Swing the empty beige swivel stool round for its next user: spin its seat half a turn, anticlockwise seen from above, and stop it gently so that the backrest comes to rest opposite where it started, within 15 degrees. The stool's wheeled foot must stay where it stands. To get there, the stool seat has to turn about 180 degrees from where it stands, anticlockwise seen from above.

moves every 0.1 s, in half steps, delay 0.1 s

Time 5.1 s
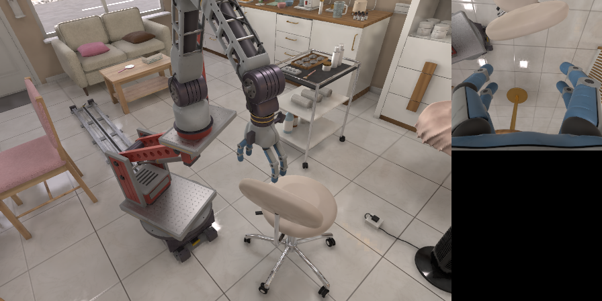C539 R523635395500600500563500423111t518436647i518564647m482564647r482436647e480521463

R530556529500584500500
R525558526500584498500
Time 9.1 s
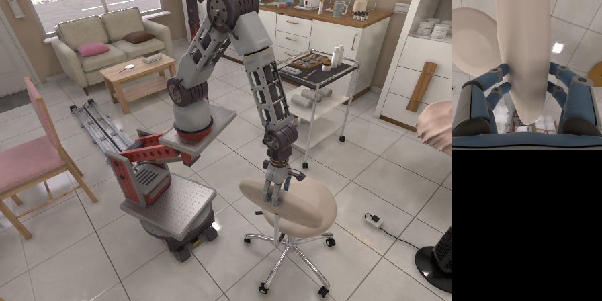C539 R538686412500600500444500417058t518465647i518538647m482538647r482463646e507540446

R534502477500484500500
R548500471500478500500
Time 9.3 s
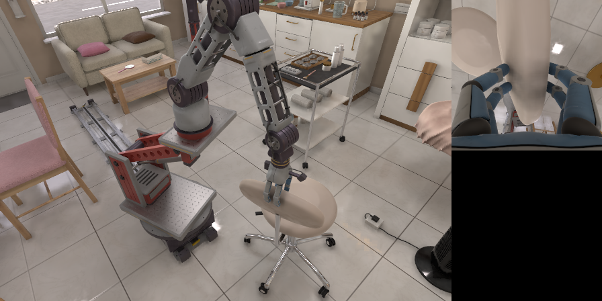C539 R539686411500600500446500416055t518465646i518536647m482536647r482465647e507541445

R565502466500472500500t500509498m500488498
R577502465498466500500
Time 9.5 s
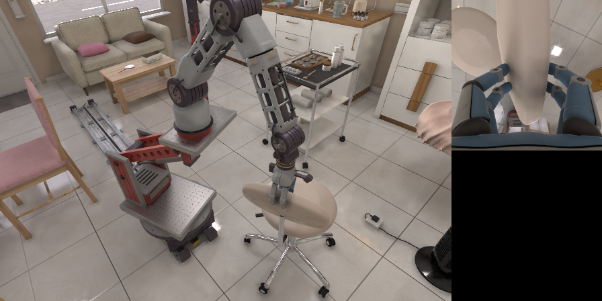C539 R544686408500600500453500412055t518465647i518536647m482536647r482465647e509542444

R590502467498462500500i500488498
R596502470498460500500
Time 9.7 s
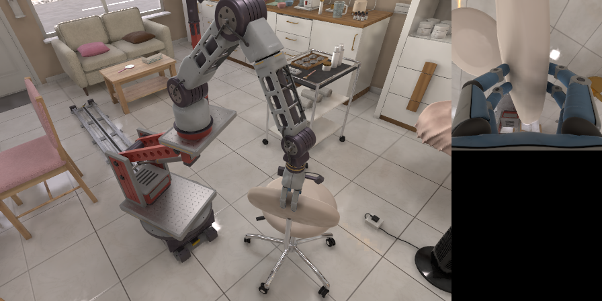C539 R552686404500600500463500407055t518465646i518536647m482536647r482465647e513546443

R601500475500458500500
R601500483500458500500
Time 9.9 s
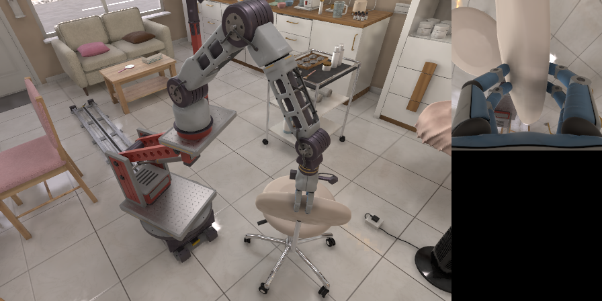C539 R562686401500600500477500403055t518465646i518536647m482536647r482465647e517550442

R602502491498460498500
R604502499498460498500
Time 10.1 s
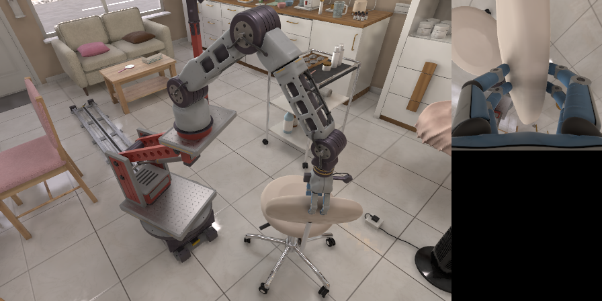C539 R572686399500600501492501400055t518465646i518536647m482536647r482465647e522555442

R603500507498458498500
R602502514498458498500
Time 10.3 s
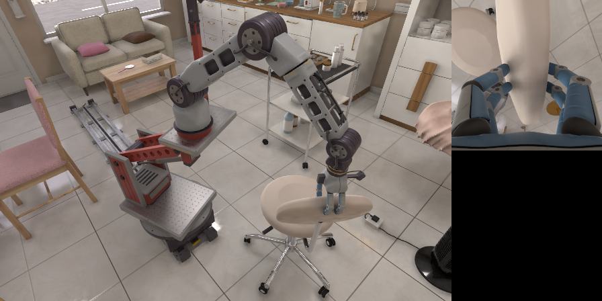C539 R583686399500600500506500400055t518465646i518536647m482536647r482465647e527559443

R602502522498458498500
R599502529500460500500
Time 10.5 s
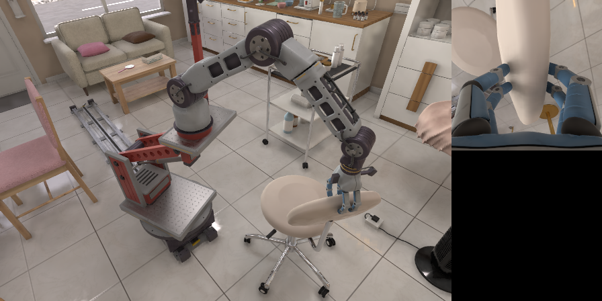C539 R593686400500600500521500402054t518465646i518536647m482536647r482465647e533564444

R596502537500460500500
R593502544498458498500
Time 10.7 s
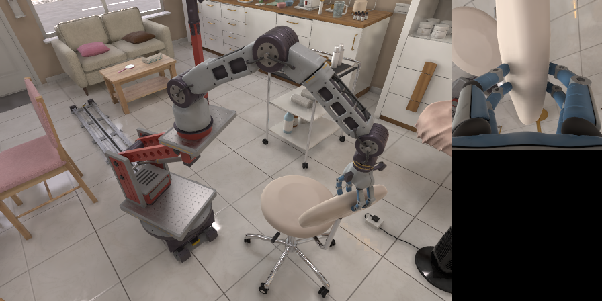C539 R603686403500600501535501406054t518465646i518536647m482536647r482465647e538570446

R591502550498458498500
R588502557500458498500
